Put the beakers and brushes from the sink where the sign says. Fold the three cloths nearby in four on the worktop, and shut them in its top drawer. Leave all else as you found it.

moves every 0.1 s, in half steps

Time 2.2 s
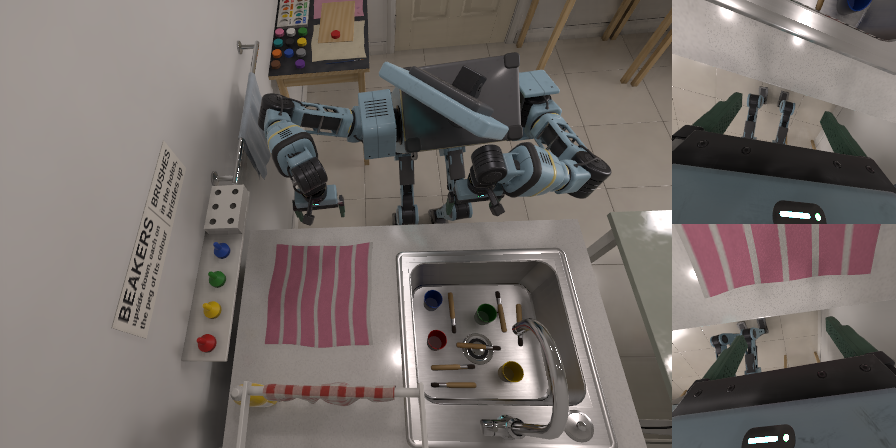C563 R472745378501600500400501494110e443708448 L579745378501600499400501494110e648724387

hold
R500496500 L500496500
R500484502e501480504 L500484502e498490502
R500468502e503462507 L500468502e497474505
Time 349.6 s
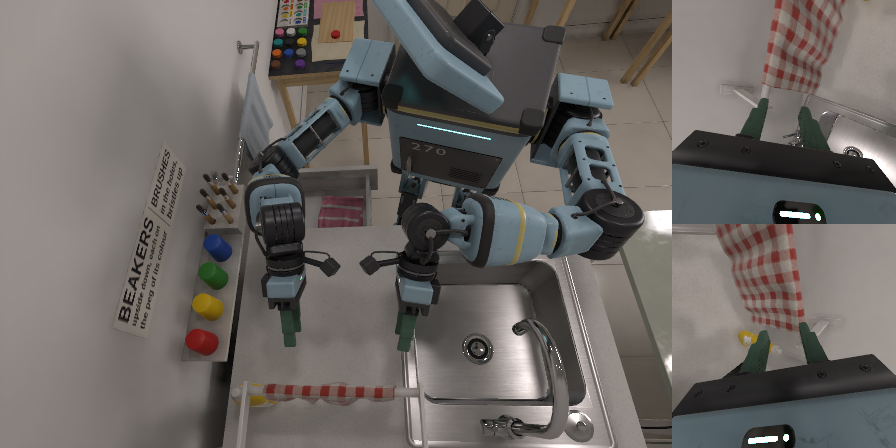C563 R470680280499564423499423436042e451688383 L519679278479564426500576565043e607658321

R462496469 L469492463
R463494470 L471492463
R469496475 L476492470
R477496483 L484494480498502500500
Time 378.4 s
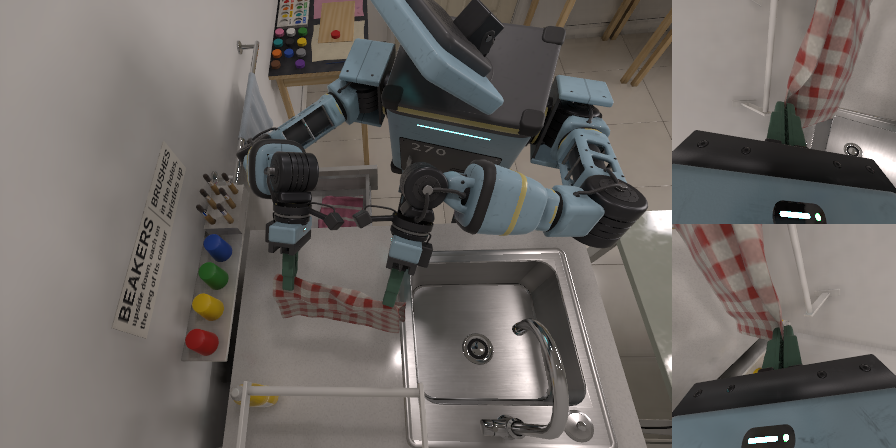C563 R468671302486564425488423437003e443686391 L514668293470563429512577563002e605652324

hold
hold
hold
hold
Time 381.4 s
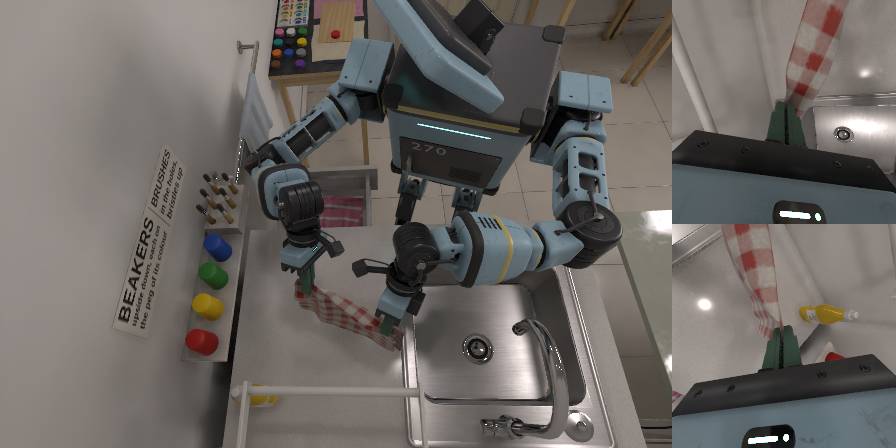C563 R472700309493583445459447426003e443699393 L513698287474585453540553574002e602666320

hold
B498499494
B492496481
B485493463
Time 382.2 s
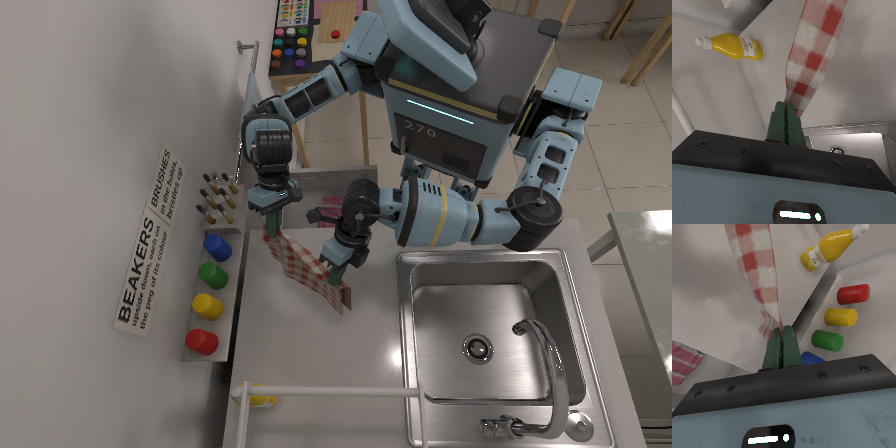C563 R451700343483583446445447435003e439699432 L486698314466585459554553565002e581666329

R503502495 B481491454
B488494470
hold
hold
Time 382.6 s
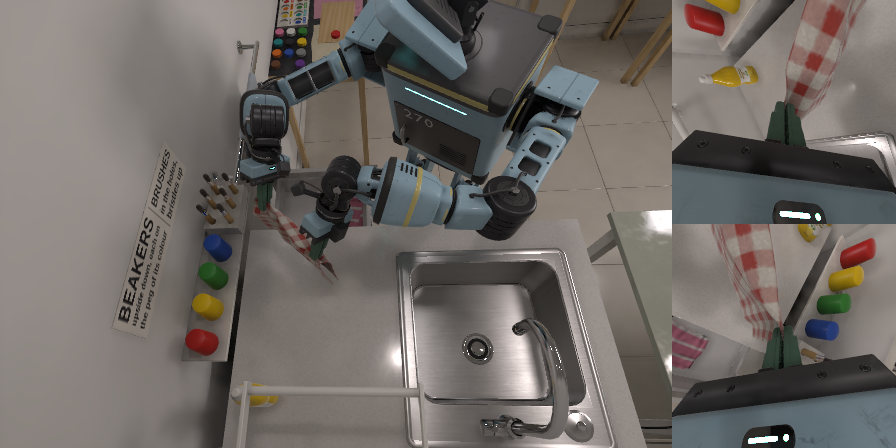C563 R443700362478583448439447441003e440699451 L475697329462584462560554559002e571666335

R499502494502502500500
hold
hold
hold
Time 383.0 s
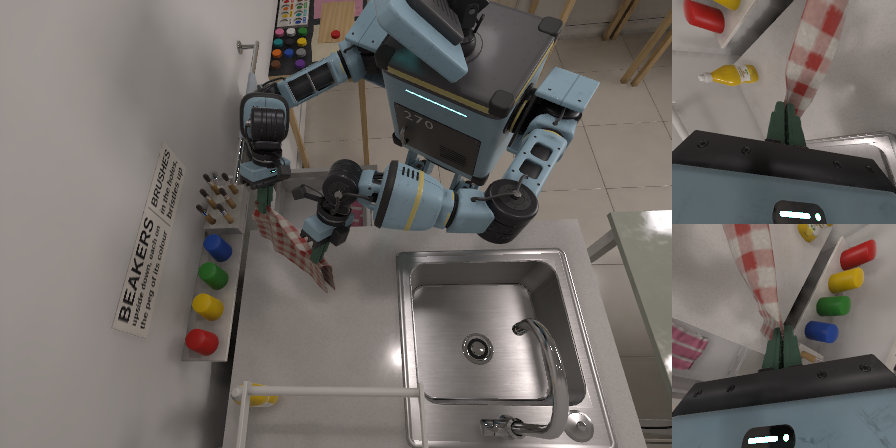C563 R444700360478583449439447441003e440699450 L476698328462585463560553560002e571666334

hold
hold
hold
R500500500
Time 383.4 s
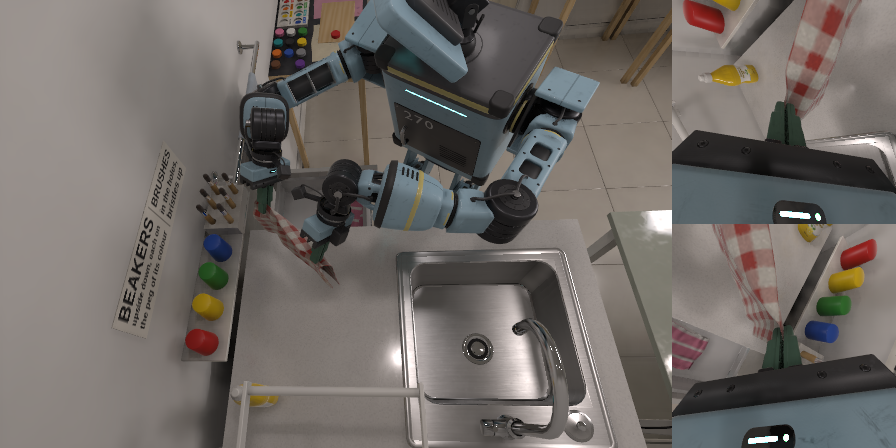C563 R443700360478583449439447441003e440699450 L476698328462585463560553560002e571666334

hold
hold
R500500500
R500502500 L498502498500502500500
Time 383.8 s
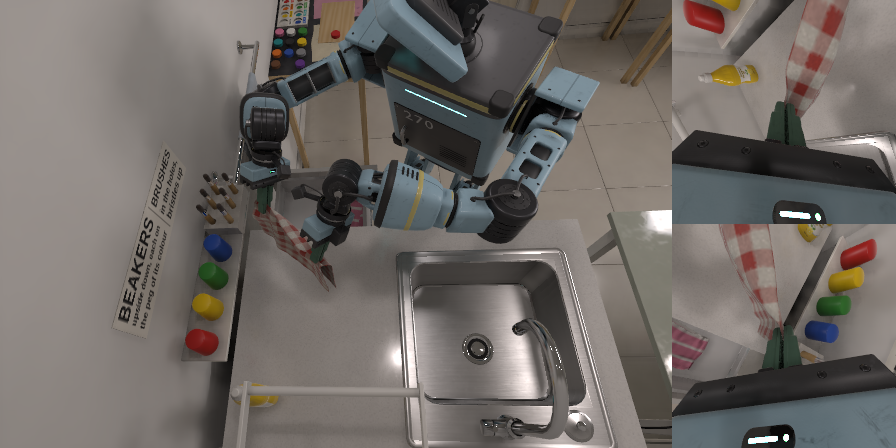C563 R443700360478583449439447441003e440699450 L476698328462585463560553560002e571666334

R503508497498506500500 L492508490498506500500
R504514491496512499500 L482516480496512499500
R505522485493520496500 L472524469495520497500
R506528483491524496500 L465530462493526496500
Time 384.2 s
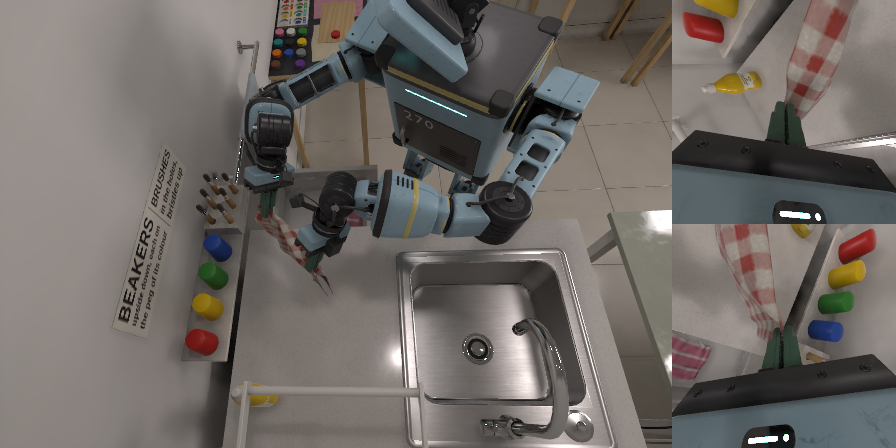C563 R444704358474582449432446450003e441701449 L471702323459584465567554551002e570669335

R506534481490526498500 L461532461492528498500
R506532481490526498500 L462532459492528498500
R508532481491526496500 L462532459492528498500
R508532481491526496500 L464534460492528498500
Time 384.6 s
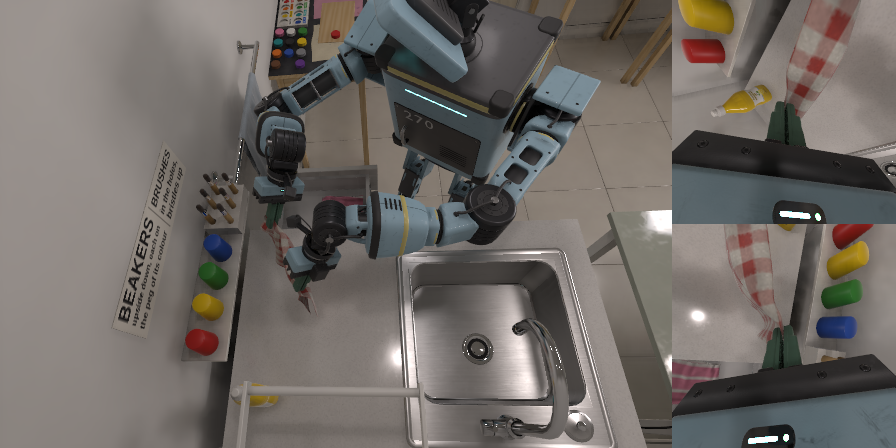C563 R446711354465579449423445468003e443706446 L463709314454583469577555532002e565674337

R508532481490526498500 L462532459492528498500
R506530483490524498500 L463530462492526498500
R505524487492520498500 L470526469494520499500
R504518491495514497500 L480518477494514499500
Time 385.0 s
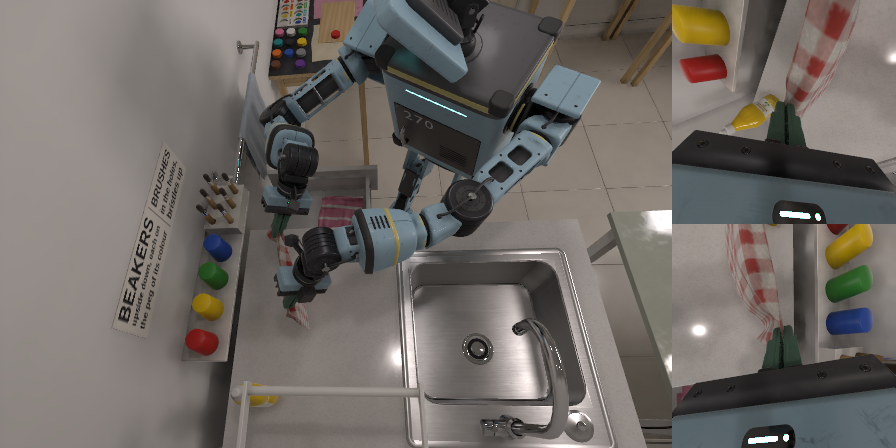C563 R447717351458577451418445484003e446711442 L456715306450583474582555516002e557679344

L490508488496508499500
R500502500500502500500
hold
hold
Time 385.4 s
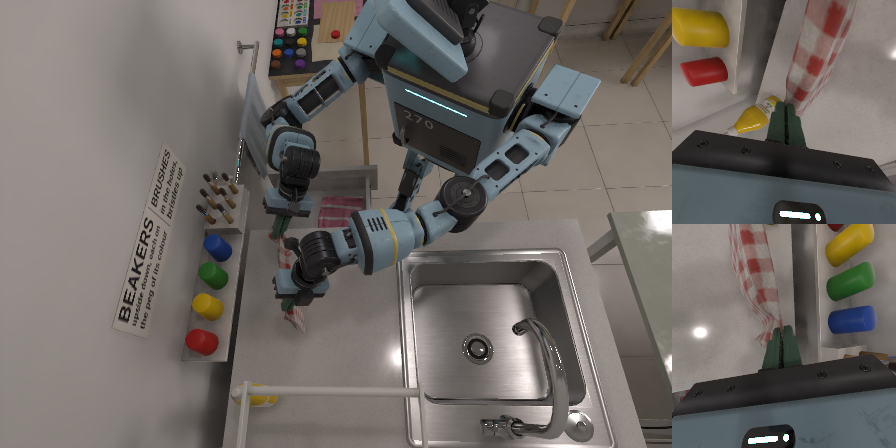C563 R448718351458577451417445486003e447711442 L455715305450582474583555514002e554680346

hold
hold
hold
hold
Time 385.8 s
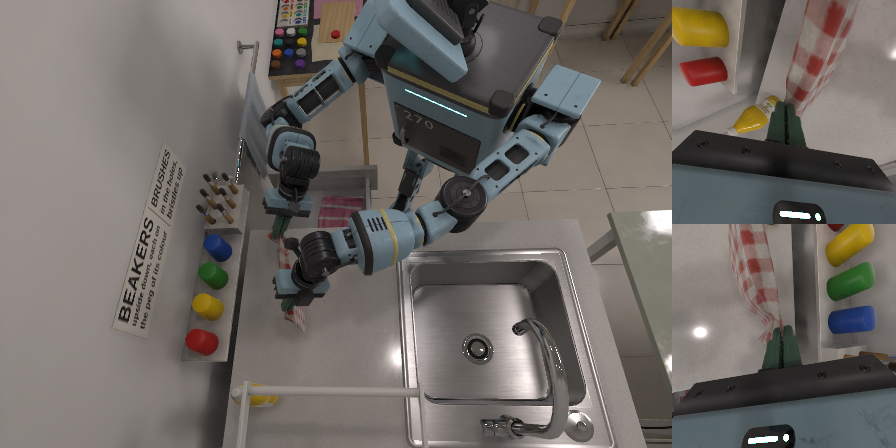C563 R447718351458577452417445486003e447711442 L455715305450583474583555514002e554680346

hold
R506504501 L506504499
R514508503 L514508501
R524514503 L522516501
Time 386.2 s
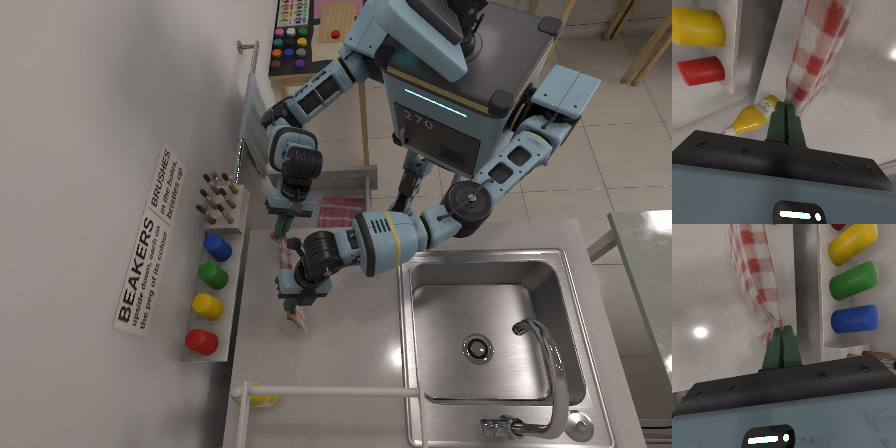C563 R449719351458576451417445486003e447712442 L457716306450582474583555514002e557680344

R528518504 L528518502
R530520504 L532520503e546506459
R530518504500500502500 L532520503e542504464
R532520505 L530522504500500502500
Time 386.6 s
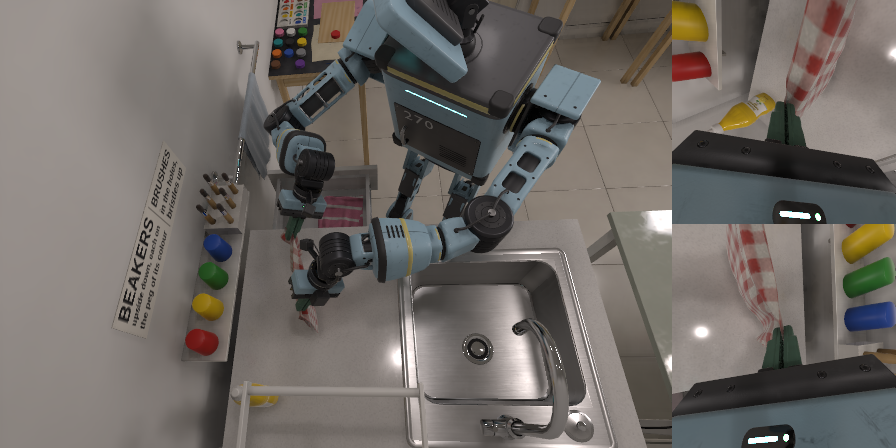C563 R456723352457576451418445486003e448715441 L463721306450582474582555514002e566682335

R529520506 L530520504
R529522506 L530522504
R530522504 L530522504
R528522504500500502500 L528524504
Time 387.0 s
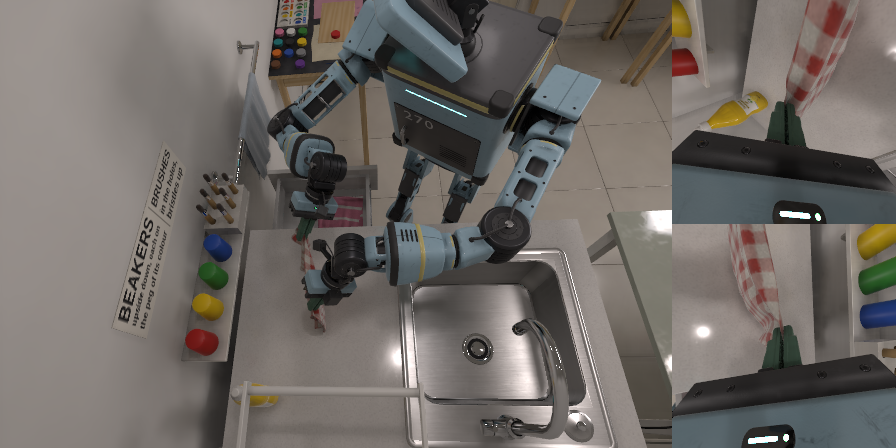C563 R461727353457576451418445486003e450718441 L469725307449582474582556514002e574684330

R527522506 L528522504500500502500
R527522506 L530522504
R528522504 L530524504
R528524504 L528524504
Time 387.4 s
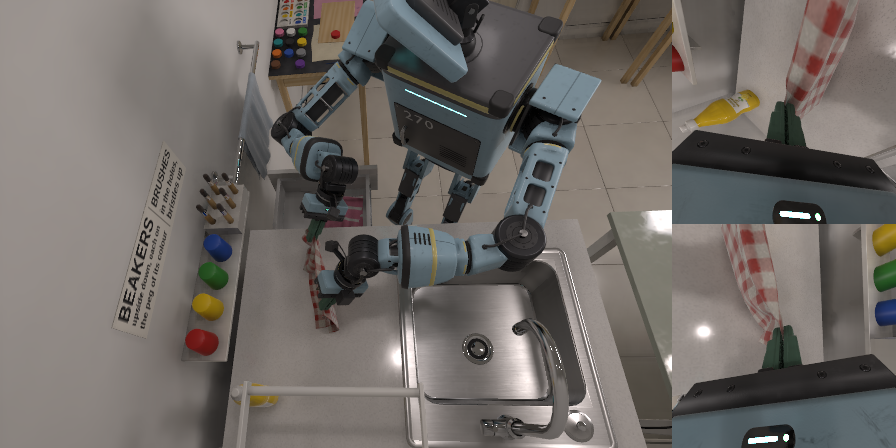C563 R468733354456576451418444486003e452721440 L476730309448581474582556514002e581687326

R527524506500502502500 L526524503500500502500
R525524505 L526526503
R525526505500500502500 L526526503
R526524503 L526524503
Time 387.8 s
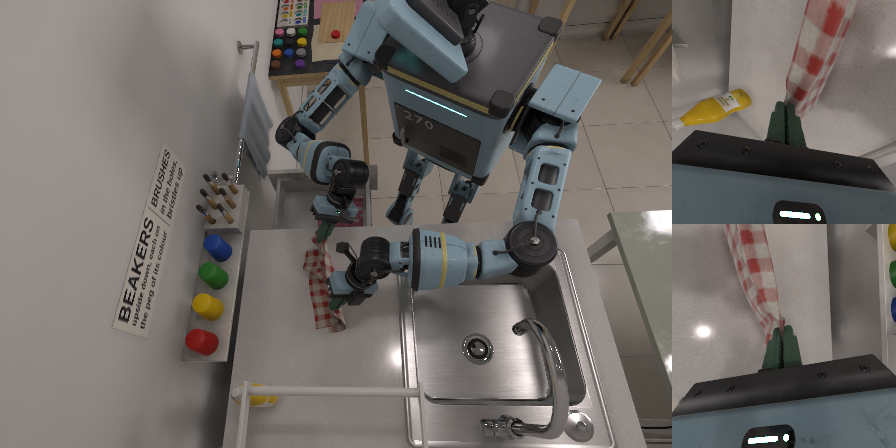C563 R474738355455575451419443487003e454725439 L482735310447581474581557514002e587690323

R526524503 L526524501e526506491
R525526505 L526526503500500502500e526506491
R523526505500500502500 L526526503
R526526503 L526528503
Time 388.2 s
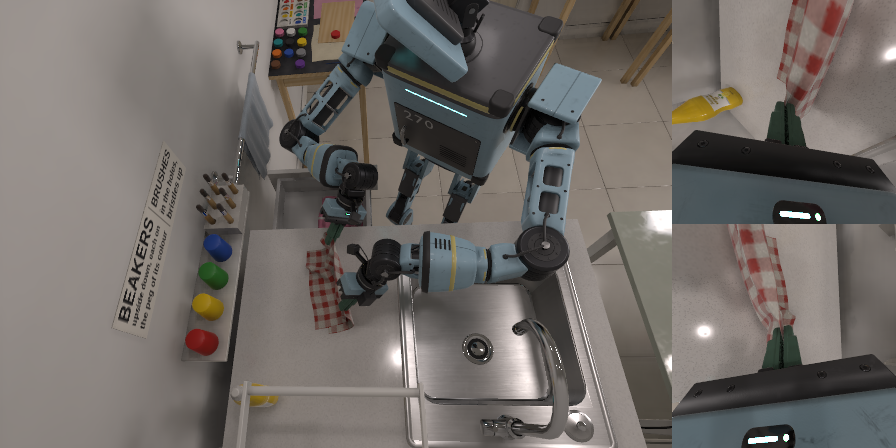C563 R479744356454574451420442487003e457728439 L487741310447580474580558514002e593692322

R526524503 L524524503
R525524505 L526524503498500502500
R523526505500500502500 L526526503
R525526505e509508496 L526526503
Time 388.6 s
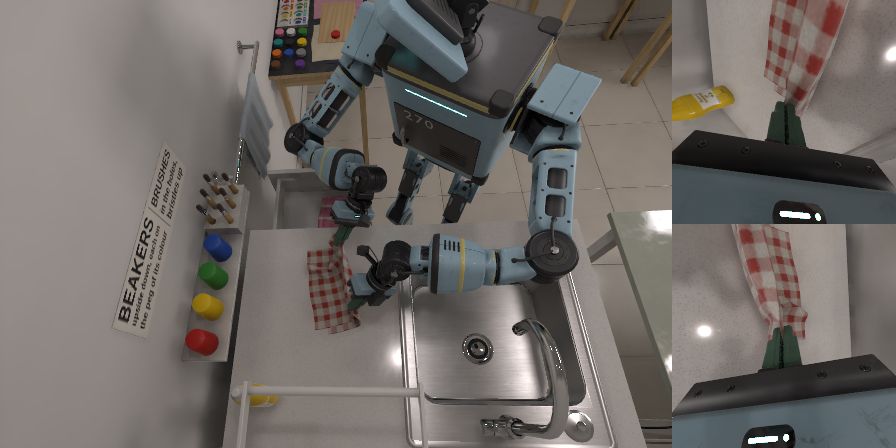C563 R485749357454574451420441487003e460731439 L493747311446580473580559513002e598695320

R526524503 L524526503
R524524503 L526526503
R523526505 L526526503500500502500
R525526505500500502500 L526524503
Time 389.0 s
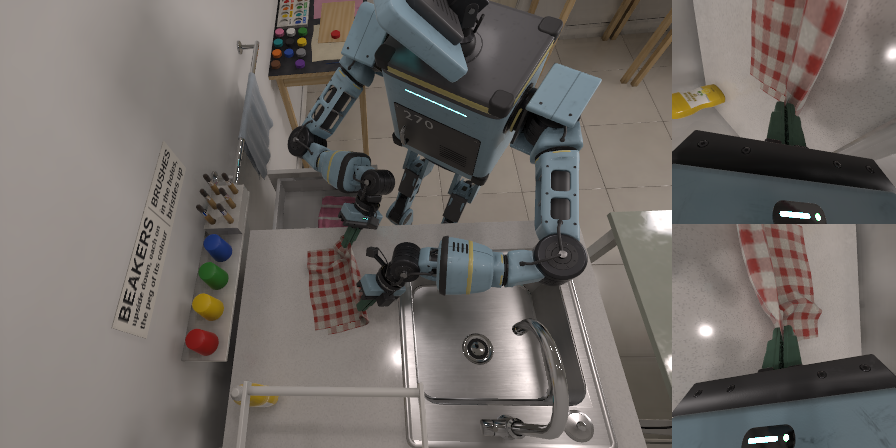C563 R490754358454574451420441487003e462734438 L498752312445579473579559513002e604698320

R526526503 L526526503
R526526503 L526526503
R526524503 L526524503500500502500
R527522506502500502500 L528522504
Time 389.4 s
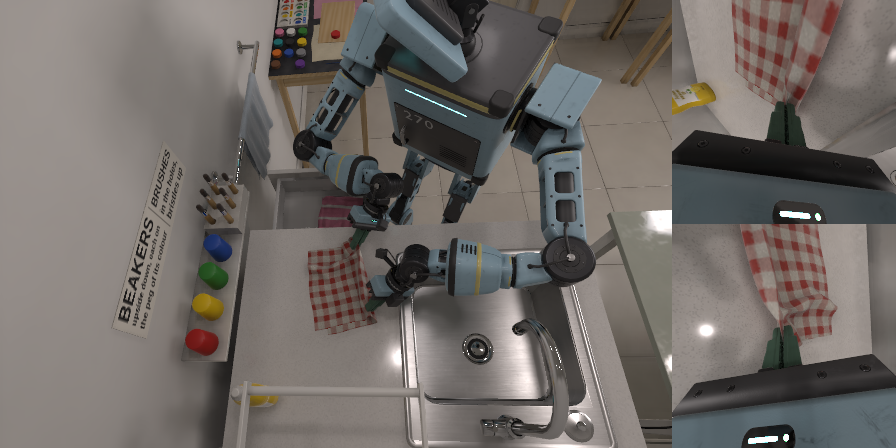C563 R495759358453573451421440487003e466737437 L503757313445579473579560513002e609701319

R529518506 L528520504500500502500
R532516505500500502500 L530518504
R530514504 L532514505500500502500
R525510505500500502500 L526508503
